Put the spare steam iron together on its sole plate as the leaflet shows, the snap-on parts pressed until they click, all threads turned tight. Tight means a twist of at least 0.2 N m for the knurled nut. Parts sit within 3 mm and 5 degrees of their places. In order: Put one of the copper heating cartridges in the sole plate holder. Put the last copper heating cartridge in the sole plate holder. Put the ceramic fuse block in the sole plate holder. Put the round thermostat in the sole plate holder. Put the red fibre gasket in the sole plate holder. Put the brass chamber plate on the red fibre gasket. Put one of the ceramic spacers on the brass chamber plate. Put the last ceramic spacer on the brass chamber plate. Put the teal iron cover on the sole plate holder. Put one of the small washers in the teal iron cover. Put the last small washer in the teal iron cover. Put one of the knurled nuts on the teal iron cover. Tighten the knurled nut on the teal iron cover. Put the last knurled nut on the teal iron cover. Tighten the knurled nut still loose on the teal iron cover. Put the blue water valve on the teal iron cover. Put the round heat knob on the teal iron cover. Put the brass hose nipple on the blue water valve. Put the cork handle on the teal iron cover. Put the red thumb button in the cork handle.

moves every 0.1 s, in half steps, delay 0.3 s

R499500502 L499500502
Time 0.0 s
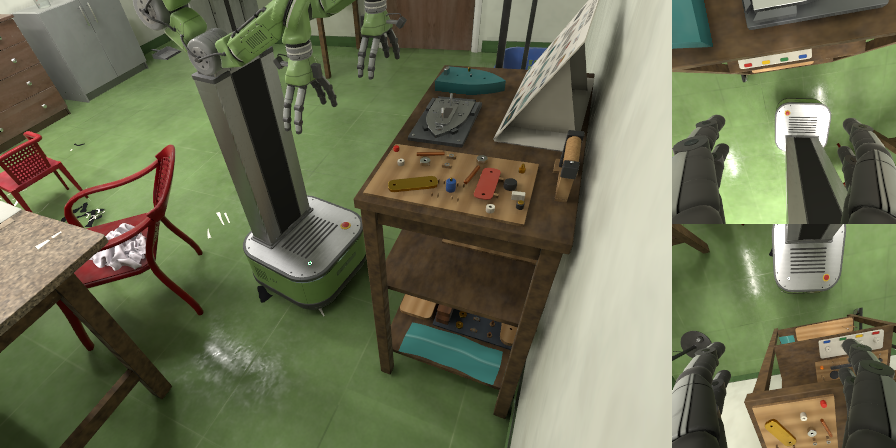C542 R468625493500600500559500580126t518426647i518574647m482574647r482426647e405590528 L517625558500600500441500419126t518574647i518426647m482426647r482574647e465590608

L499500502
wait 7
R501498498 L500498500t500499500i500501500m500501500r500499500
R515498488 L504498500t500494500i500506500m500506500r500494500
R530500473500502500500 L513500500500498500500t500488500i500512500m500512500r500488500
R541510442500506500500 L525500499500496500500t500489500i500511500m500511500r500489500
R542520416500510500500 L536500501500494500500t500491500i500511500m500511500r500489500
R525532396498512499500 L547500500500490500500t500494500i500511500m500511500r500489500
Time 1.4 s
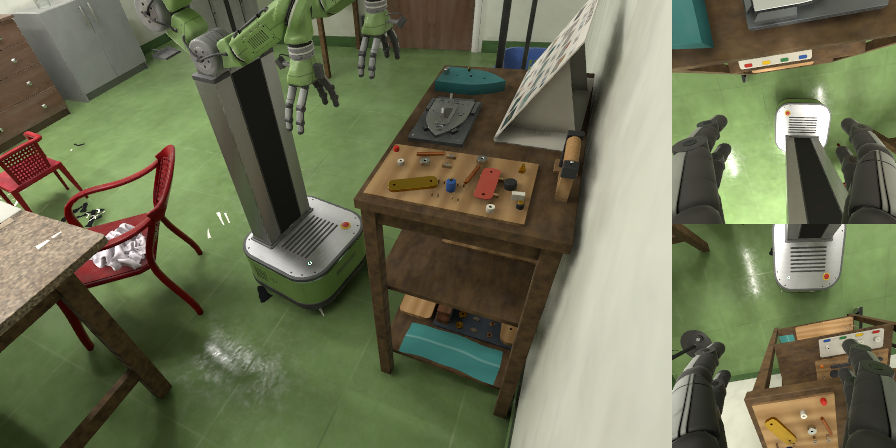C542 R470625491500600500559500580126t518426647i518574647m482574647r482426647e407590528 L517625558500600500441500419124t518570647i518430647m482430647r482570647e465590608

R502542388498514499500e537524454 L555498499500486500500t500495500i500511500m500511500r500489500
R476550391498516499500e521530459 L561498500501484498500t500495500i500511500m500511500r500489500e523498485
R459554397497516496500e507520479 L564496502499482497500t500493500i500511497m500511497r500489497e546504472
R442556407496516498500 L568496504499482497500t500492500i500511493m500511493r500489493
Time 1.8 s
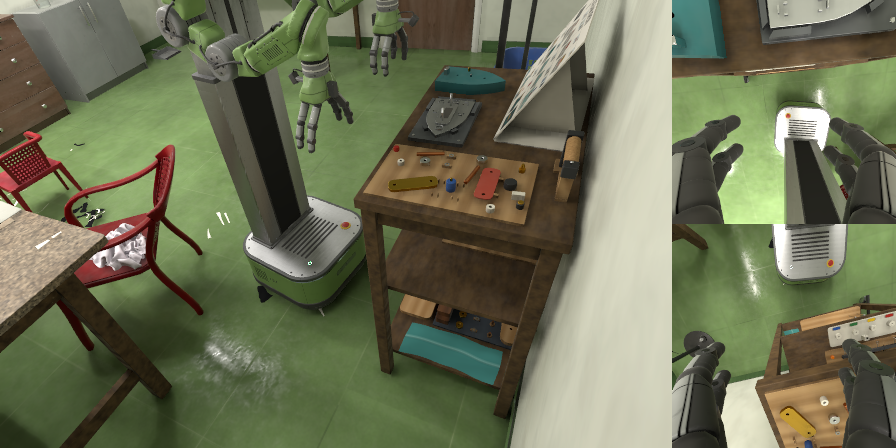C542 R477631473499600501565500576126t518426647i518574647m482574647r482426647e419592519 L526625558499600500446500416097t518558647i518445647m482445647r482555647e469590604

R431558415496516498500 L568498504499482497500t500492500i500512487m500512487r500488487
R421558423496516498500 L568500504500482500500t500491497i500512487m500512487r500488487
R413560433497516501500 L570498505500482500500t500491493i500510491m500510491r500490491
R406562442497516501500 L570498505499482497500t500491490i500503496m500503496r500497496e550490481
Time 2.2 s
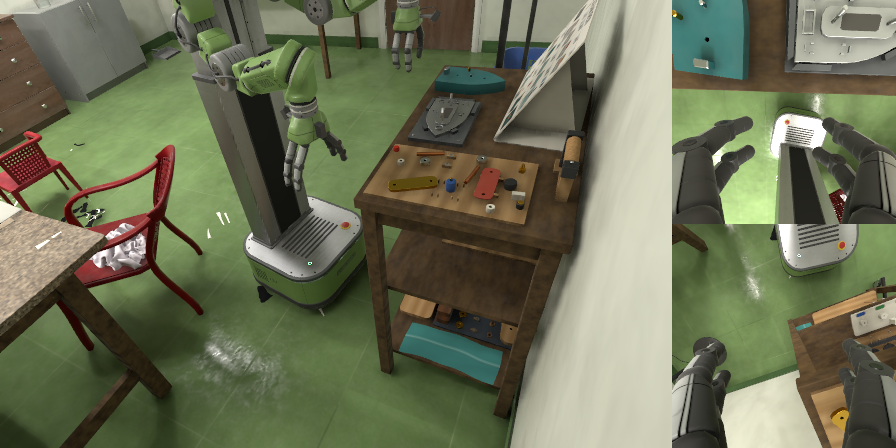C542 R468642452500600501573499568126t518426647i518574647m482574647r482426647e422596511 L540625558500600500457500410073t518549647i518460642m482460642r482540642e479590598

R401562453497516501500e486518497 L567498505499482497500t500489487i500502499m500502499r500498499e547486484
R394562465497518501500 L566498507499482497500t500490491i500501499m500501499r500499499e548482486
R393562476497518501500e483512507 L567498510499482497500t500491500i500512496m500512496r500488496e549480487
R391564489497516501500 L568500513499480497500t500506506i500501500m500501500r500499500e548482489
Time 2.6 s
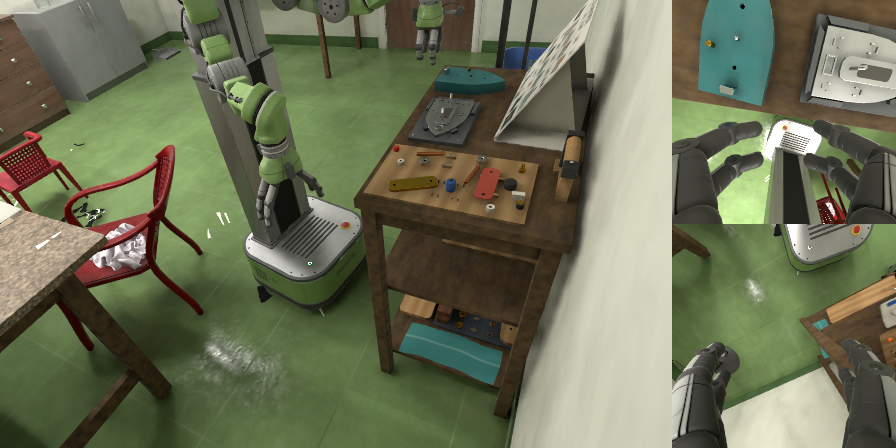C542 R450655437500600501581499559126t518426647i518574647m482574647r482426647e418602507 L555625559499600500470500405050t518537638i518471631m482471631r482530631e490588594

R392562500497516501500 L567498514499480497500t500503500
R392566514497516501500 L563502522499480497500t500500495
R393564523499516502500 L553502532499478497500t500496494
R398564540499516502500 L512504538501474498500t500499498i500501500m500501500r500499500
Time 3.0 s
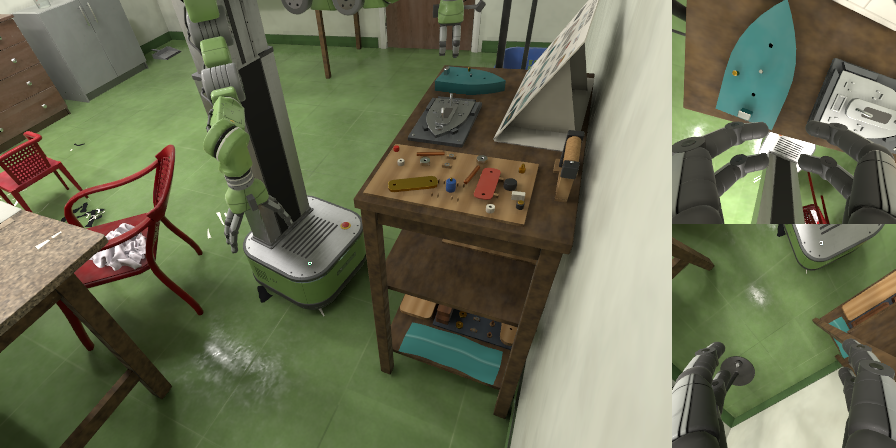C542 R428669432501600501587499549126t518426647i518574647m482574647r482426647e413605507 L570625561499600500483500401041t518532637i518476630m482476630r482524630e501583591

R404564554499514502500 L472506542501474498500t500493498i500515494m500515494r500485494
R414564570499514502500 L447506538499478497500t500498500i500499500m500499500r500501500
R427562584499514502500 L442504529501480498500i500496501m500496501r500504501
R450554596499512502500 L450506519502486501500t500502500
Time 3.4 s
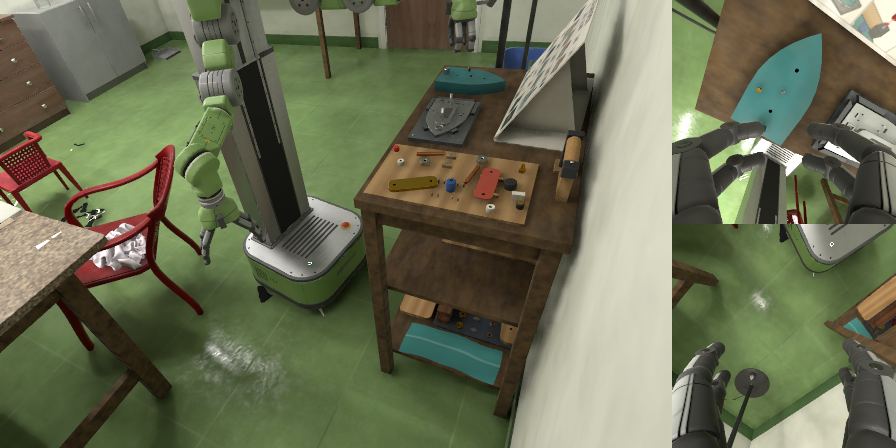C542 R406682438501600501592499538126t518426647i518574647m482574647r482426647e408609513 L577626567499600500501500400041t518530631i518473631m482473631r482527631e508583592

R473544599499510502500 L460508511501492503500
R494526580 L474510507500496500500
R504512558 L484508505500498500500
R504504531
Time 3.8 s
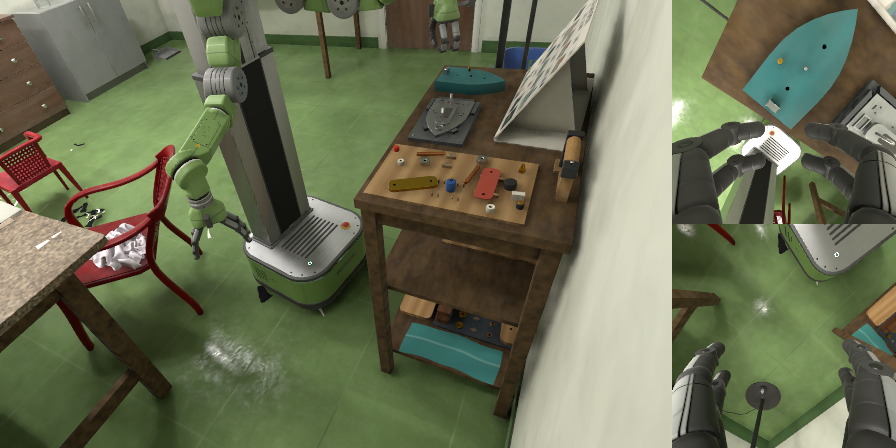C542 R393694455501600500595499530126t518426647i518574647m482574647r482426647e408613526 L566627573500600500513500401039t518528631i518473630m482473630r482527630e497587596

L495500502
hold
hold
hold
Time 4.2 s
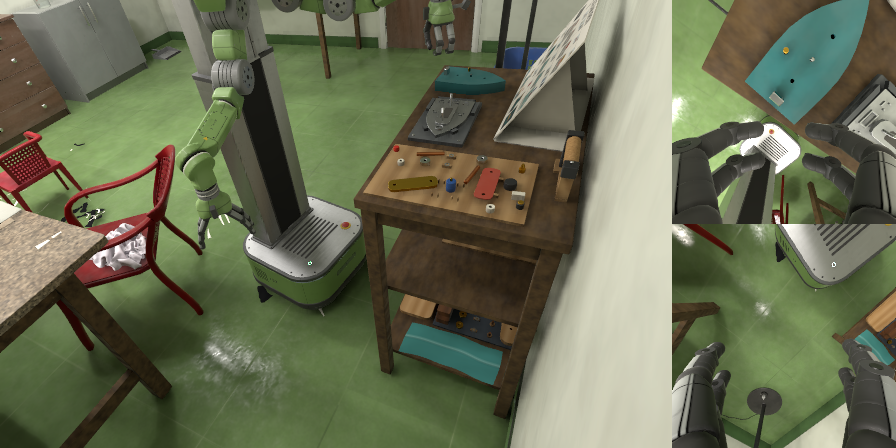C542 R393697466500600500596500528126t518426647i518574647m482574647r482426647e411612537 L563629574500600500515500401040t518528630i518472630m482472630r482528630e493588597

L499500502
Re503518508
R497498501
hold
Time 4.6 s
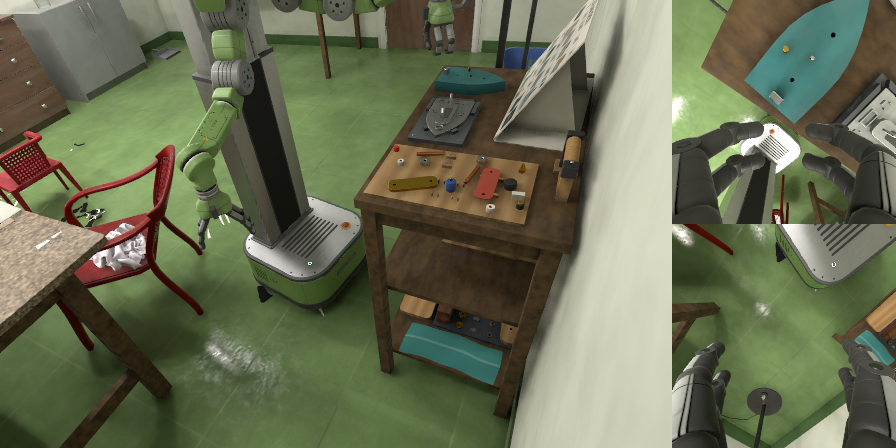C542 R393697466500600500596500528126t518426647i518574647m482574647r482426647e411612537 L563629573500600500515500401040t518528630i518472630m482472630r482528630e493588597

hold
hold
Re502506505 B501498500
B504493502
B510485504
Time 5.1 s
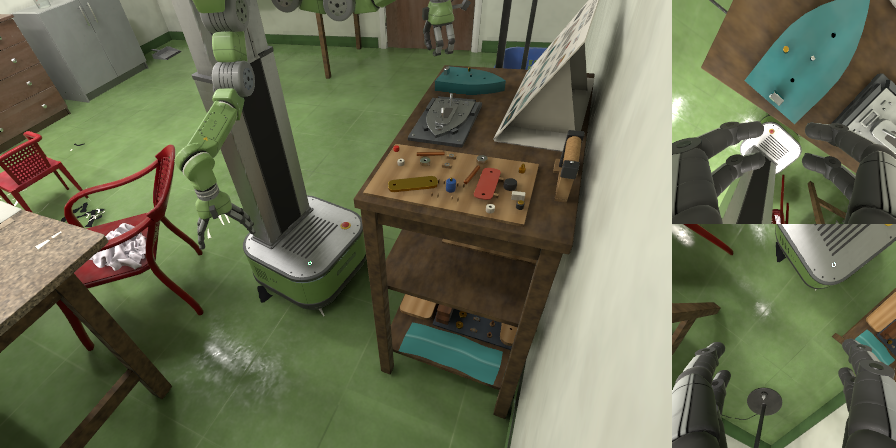C542 R393697466500600500596500528126t518426647i518574647m482574647r482426647e411614537 L563629573500600500515500401040t518528630i518472630m482472630r482528630e493588597

B515476507
R498504495 B520467508
B524461510
B528455511
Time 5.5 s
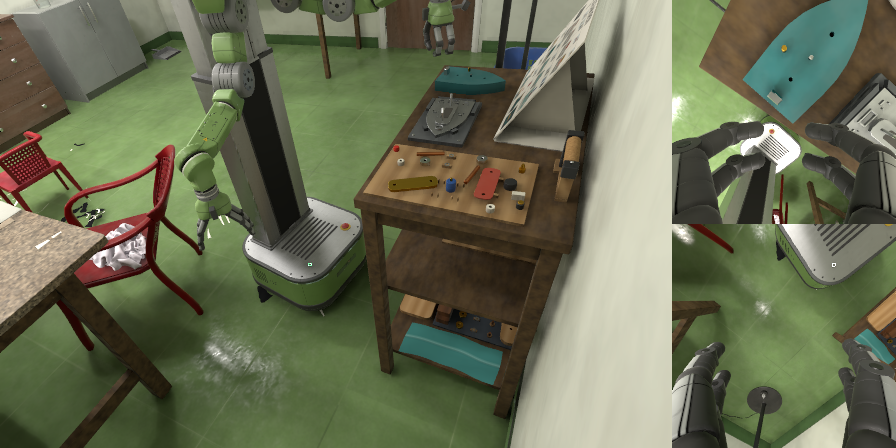C542 R394696463500600499596500529126t518426647i518574647m482574647r482426647e411614534 L563629572500600499515499401040t518528630i518472630m482472630r482528630e493588594

B531450513
B533445514
B535443515
B537441516
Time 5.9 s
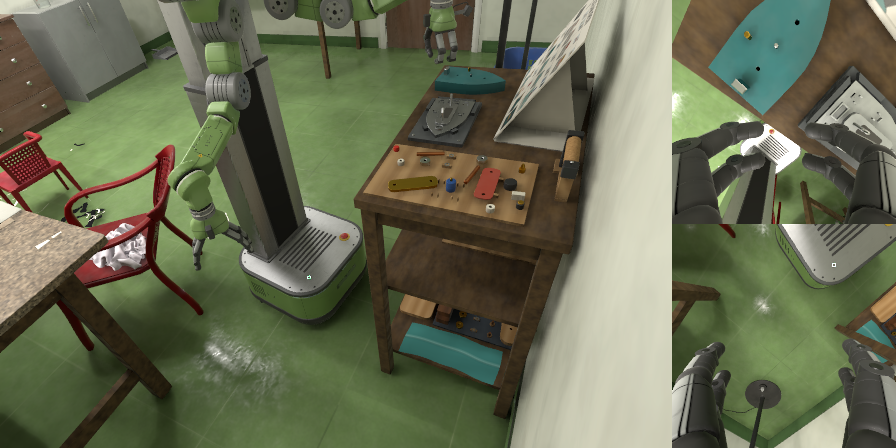C542 R395697443500600500595500532126t518426647i518574647m482574647r482426647e411614515 L561629556500600500518500402040t518528630i518472630m482472630r482528630e491588577

B538440516
B537441515
B535443515
B533446514
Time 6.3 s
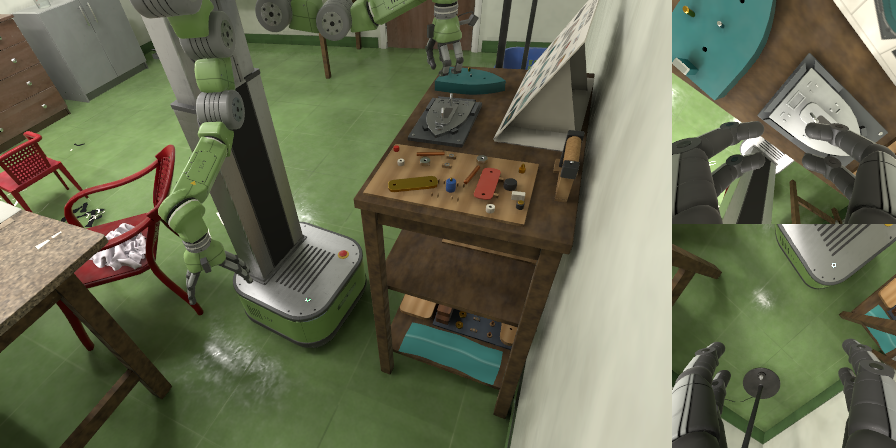C542 R400697410500600500593500536126t518426647i518574647m482574647r482426647e412614479 L560629531500600500523500403040t518528630i518472630m482472630r482528630e488588546

B531449513
B528455512
B524461511
B520468508
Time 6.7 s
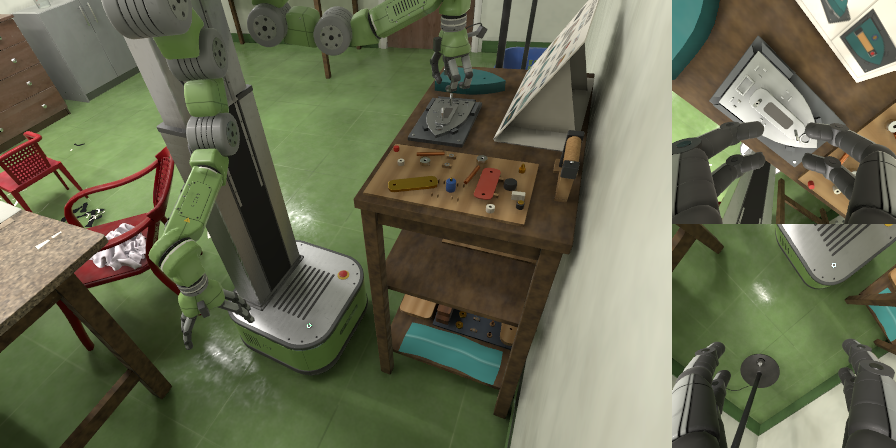C542 R404697384500600500592500540126t518426647i518574647m482574647r482426647e414614458 L560629511500600500527500404040t518528630i518472630m482472630r482528630e488588527

B515475506
B510483504
B505492503
hold
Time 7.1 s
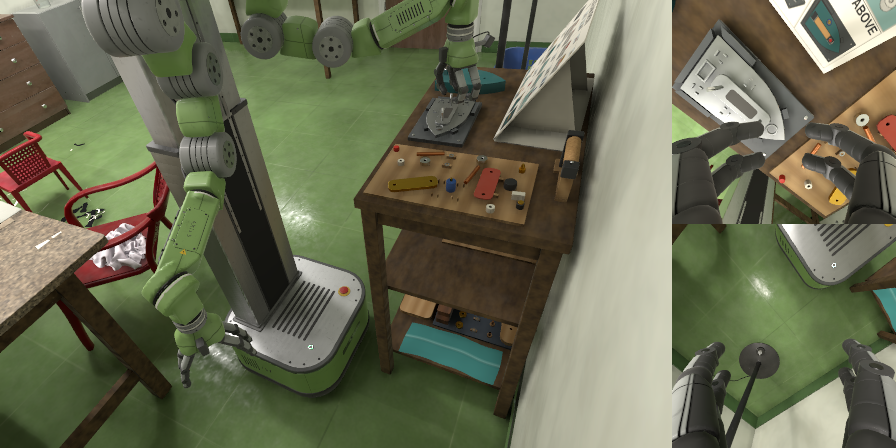C542 R409697363500600500590500543126t518426647i518574647m482574647r482426647e416614437 L560629495500600500530500404040t518528630i518472630m482472630r482528630e488588509

hold
hold
hold
hold
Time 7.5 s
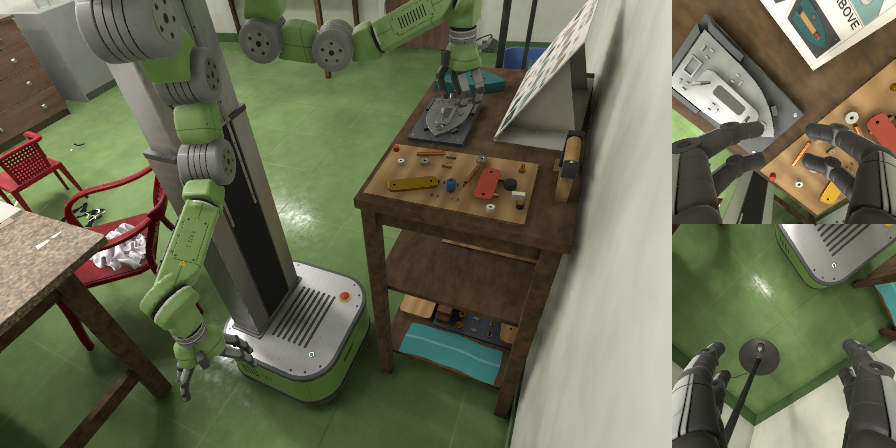C542 R410697358500600500590500543126t518426647i518574647m482574647r482426647e417614432 L561629491500600500530500405040t518528630i518472630m482472630r482528630e488588504

hold
hold
hold
hold
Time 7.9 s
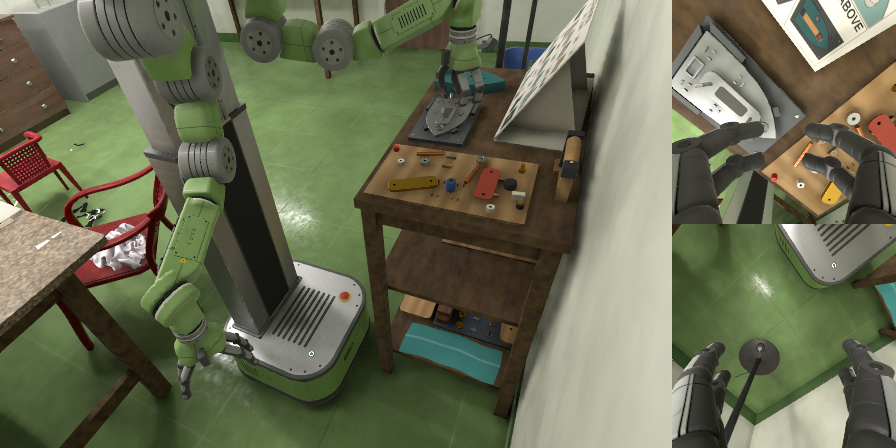C542 R410697358500600500590500544126t518426647i518574647m482574647r482426647e417614432 L561629492500600500530500405040t518528630i518472630m482472630r482528630e488588504

L485508490t500494500i500504500m500504500r500496500
L467518476498506504500t500488500i500509500m500509500r500491500
L449530460497530514500t500488500i500512500m500512500r500488500
L436538449497552528500t500499499i500504498m500504498r500496498
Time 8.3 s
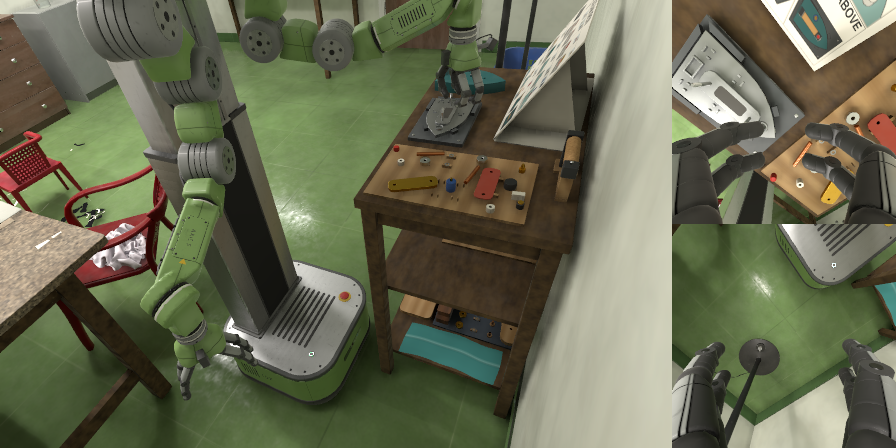C542 R410697358500600500590500543126t518426647i518574647m482574647r482426647e417614432 L561629492500600500530500405040t518528630i518472630m482472630r482528630e488588504

L430546443498562535500t500494495i500514492m500514492r500486492
L435550448499560533500t500502500i500503500m500503500r500497500
L450546461501538521500t500500502
L467536476500514509500t500503502i500498503m500498503r500502503
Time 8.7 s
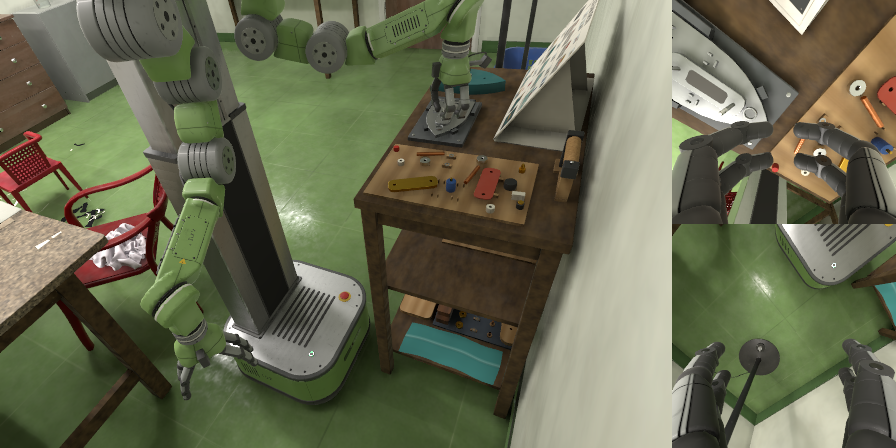C542 R410697358500600500590500543126t518426647i518574647m482574647r482426647e417614432 L551635484490599500511501401019t518517630i518482630m482482630r482518630e484588503

L481518488t500491496i500513494m500513494r500487494
L492506498t500498500i500499501m500499501r500501501
hold
hold
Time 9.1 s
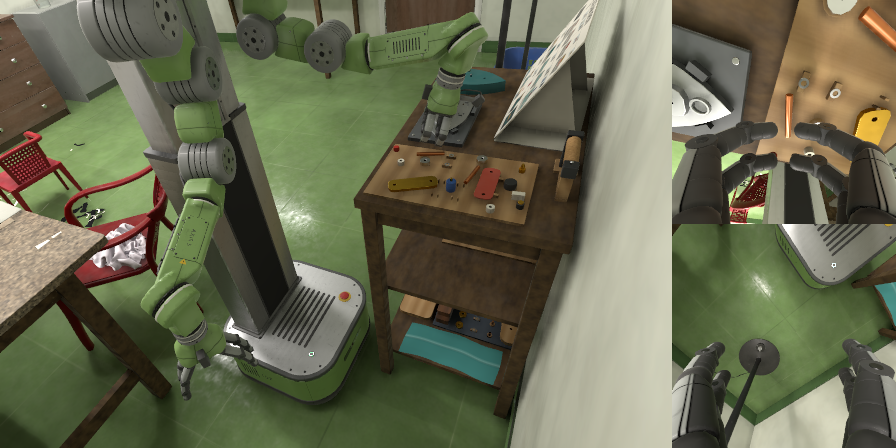C542 R410697358500600500590500543126t518426647i518574647m482574647r482426647e417614432 L540644475474597505481501402016t518517630i518486630m482486630r482514630e484588500

Lt500501501
hold
L497500501
L497504501
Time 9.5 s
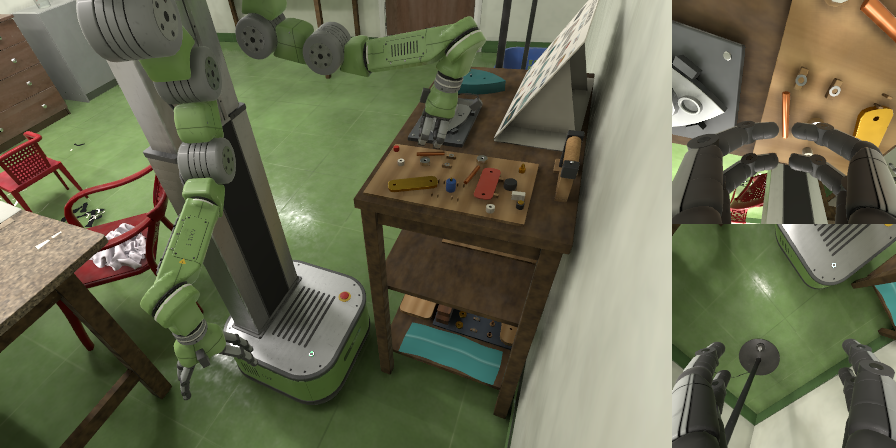C542 R410697358500600500590500543126t518426647i518574647m482574647r482426647e417614432 L539645475474596505482500402013t518515630i518486630m482486630r482514630e484588500

L497512501
L497520501
L496526500
L496528500499498497500
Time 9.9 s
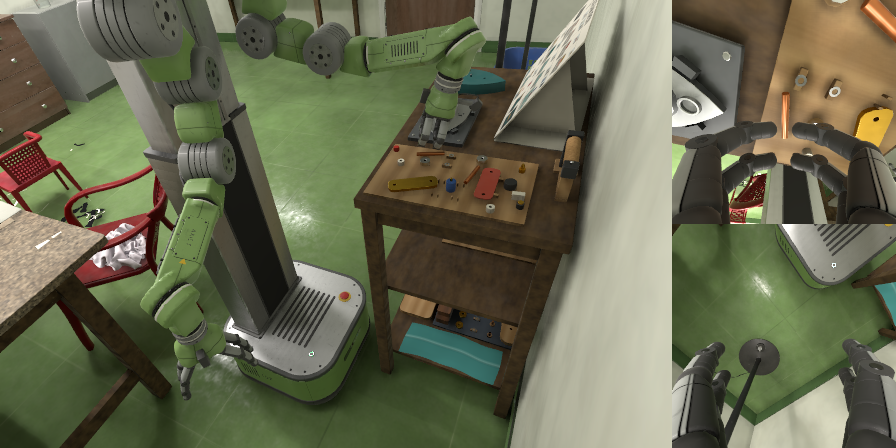C542 R410697358500600500590500543126t518426647i518574647m482574647r482426647e417614432 L539646475474596505482500402014t518515630i518485630m482485630r482515630e484589500

L497524501
L497518501
L499510502
hold
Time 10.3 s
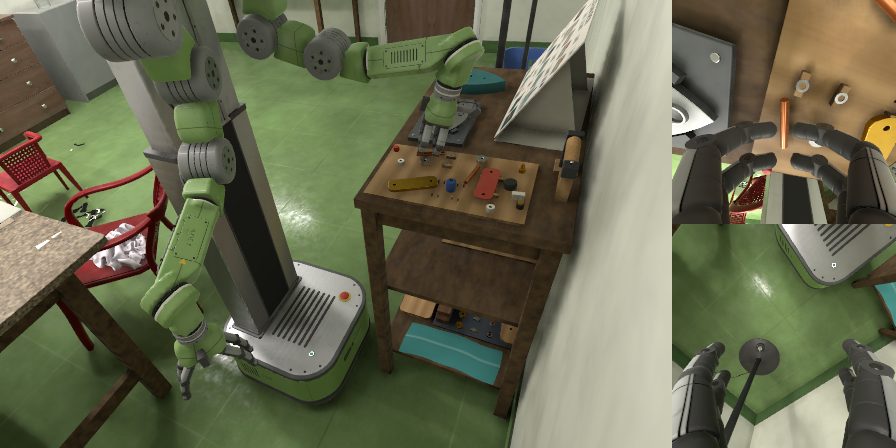C542 R410697358500600500590500543126t518426647i518574647m482574647r482426647e417614432 L539651475475597505482500402014t518515630i518485630m482485630r482515630e483592500

hold
hold
hold
hold
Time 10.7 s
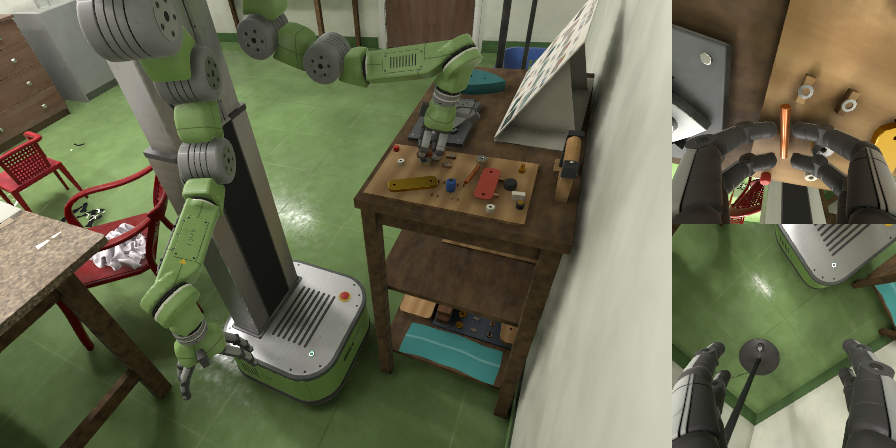C542 R410697358500600500590500543126t518426647i518574647m482574647r482426647e417614432 L539654475475597504483500401014t518515630i518485630m482485630r482515630e483594500

L497498501
hold
L497498501
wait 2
Lt500494500i500505500m500505500r500495500
hold
Lt500495500i500505500m500505500r500495500
Lt500497500i500505500m500505500r500495500
Lt500502500i500500499m500505500r500495500
Lm500505500r500495500
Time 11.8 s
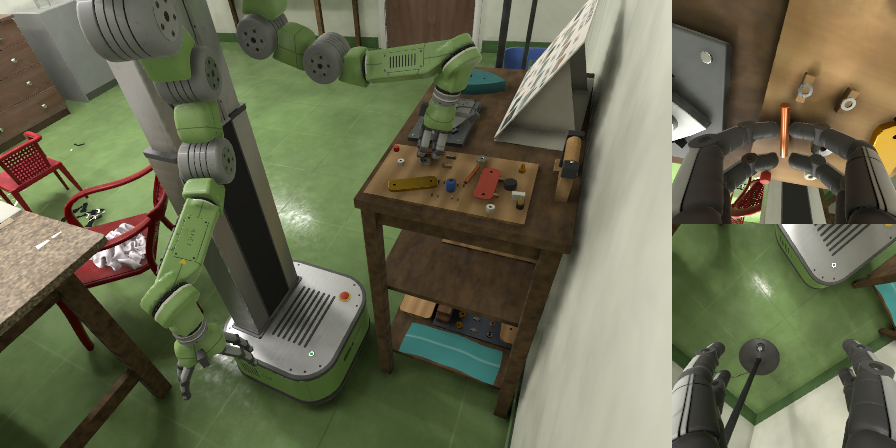C542 R410697358500600500590500543126t518426647i518574647m482574647r482426647e417614432 L539654475475597504483500402007t518511631i518488631m482488631r482512631e482594500

Lt500498498i500504498m500502498r500498498
Lt500495498i500507498m500504497r500496497
hold
Li500508496m500504497r500496497
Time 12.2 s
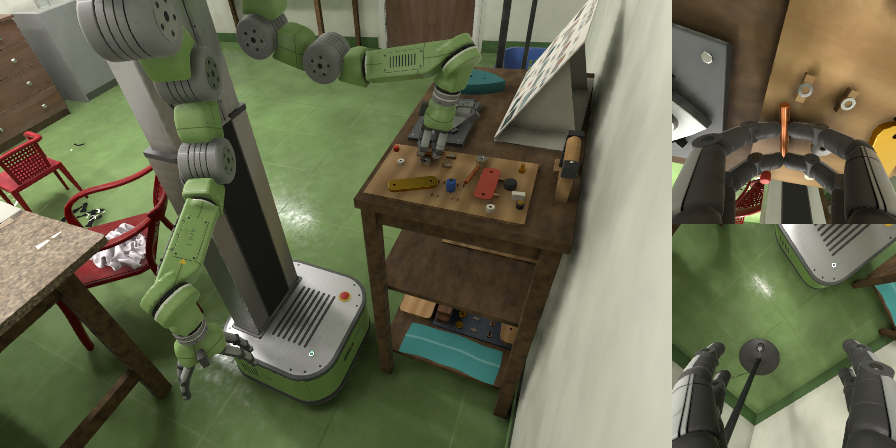C542 R410697358500600500590500543126t518426647i518574647m482574647r482426647e417614432 L539654475475597504483500401006t518511631i518489630m482493631r482507631e482594500

Lt500495497m500505497r500495497
Li500509495m500506497r500494497
Lt500494496i500510494
L501492503i500511494m500507496r500493496
